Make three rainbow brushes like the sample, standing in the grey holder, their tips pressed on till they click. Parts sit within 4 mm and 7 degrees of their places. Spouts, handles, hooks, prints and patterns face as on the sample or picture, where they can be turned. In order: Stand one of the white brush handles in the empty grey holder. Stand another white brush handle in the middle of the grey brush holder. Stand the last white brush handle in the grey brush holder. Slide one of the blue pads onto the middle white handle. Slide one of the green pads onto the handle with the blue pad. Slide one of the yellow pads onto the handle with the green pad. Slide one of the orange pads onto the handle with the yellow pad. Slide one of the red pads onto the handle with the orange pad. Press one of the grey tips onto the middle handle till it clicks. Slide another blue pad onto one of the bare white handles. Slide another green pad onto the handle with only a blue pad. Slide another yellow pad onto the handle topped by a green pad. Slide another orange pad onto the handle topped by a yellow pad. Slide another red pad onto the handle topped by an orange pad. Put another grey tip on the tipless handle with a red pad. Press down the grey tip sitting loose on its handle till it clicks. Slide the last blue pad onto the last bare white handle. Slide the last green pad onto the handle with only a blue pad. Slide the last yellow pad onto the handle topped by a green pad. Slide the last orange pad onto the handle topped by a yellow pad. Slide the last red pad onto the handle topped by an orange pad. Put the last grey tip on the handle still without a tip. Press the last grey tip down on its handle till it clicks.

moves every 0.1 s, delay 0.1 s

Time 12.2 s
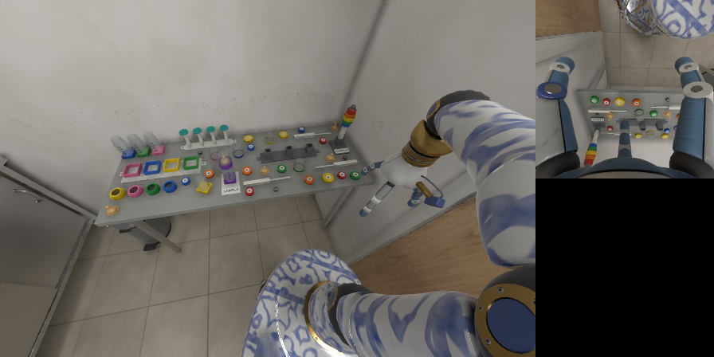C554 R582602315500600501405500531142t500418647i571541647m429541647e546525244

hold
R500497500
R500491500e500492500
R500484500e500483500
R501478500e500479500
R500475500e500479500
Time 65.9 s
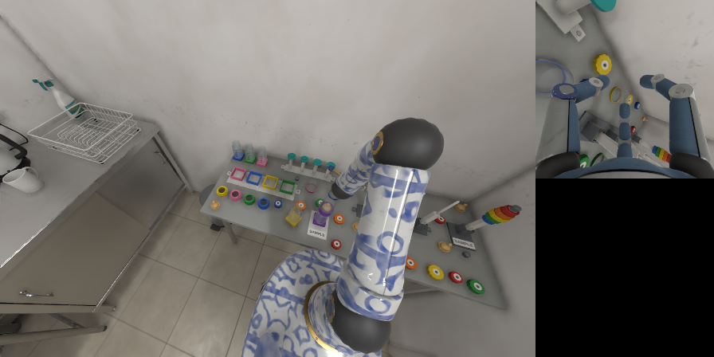C554 R604661374552559562576436497050t500467647i529517647m471517647e563549307

R505504500487486503500
R505505500487487503500
R505505500487488503500
R505505500486488503500
R505504499485488503500
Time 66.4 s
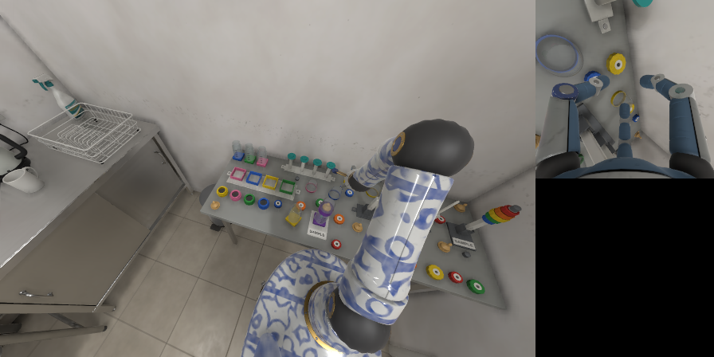C554 R606664374534576556576443531050t500467647i529517647m471517647e568547302

R505504498485489504500
R505505498485489504500
R505505498485489503500
R504506498485489503500
R504507499485489503500
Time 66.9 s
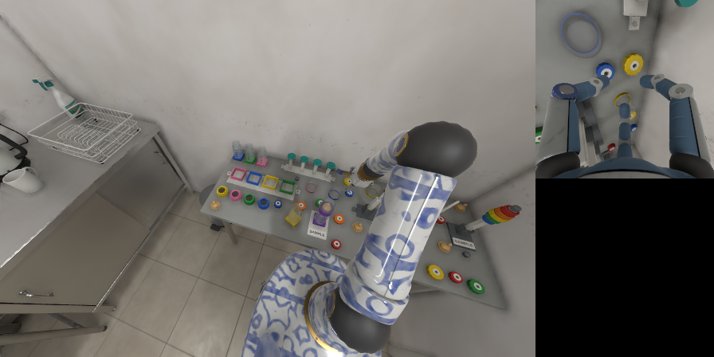C554 R608667373519591538569460561050t500467647i529517647m471517647e571548303

R504508499485488503500
R503509499486487504500
R502509499487487504500
R502510500487487504500
R502511501487488504500
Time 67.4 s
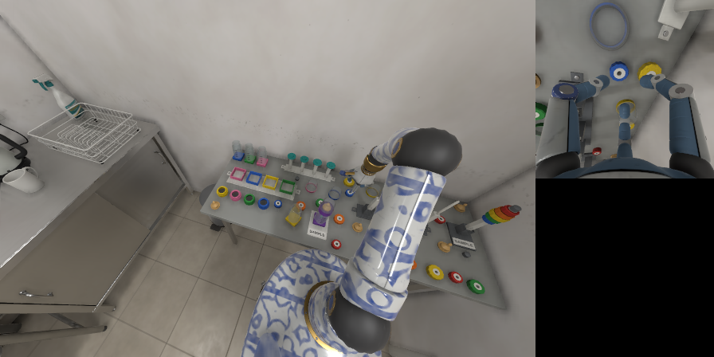C554 R609672372506599515553484583050t500467647i529517647m471517647e576556309

R501510501489489503500
R500508500492490503500
R500506500495493502500
hold
hold
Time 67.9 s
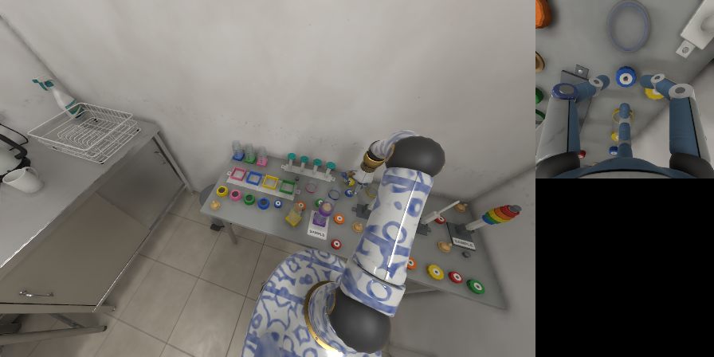C554 R610677371500600500539500592050t500467647i529517647m471517647e580565314

hold
hold
R500513501
R500525501t500504500i497498500m503498500
R501527501t500506500i495497500m505497500
R500521500t500506500
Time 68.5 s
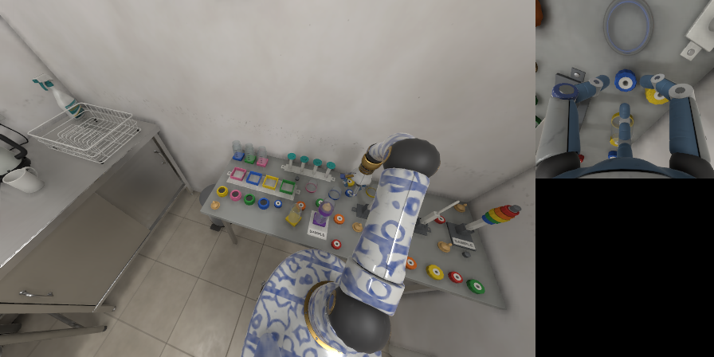C554 R610682372500600500539500592049t500468647i528517647m471517647e581569316

R500512500t500506500i495497500m505497500
Rt500506500i495497500m505497500
Rt500506500i495497500m505497500
Rt500502499i498498499m502499499
Rt500504498i493496497m506497497
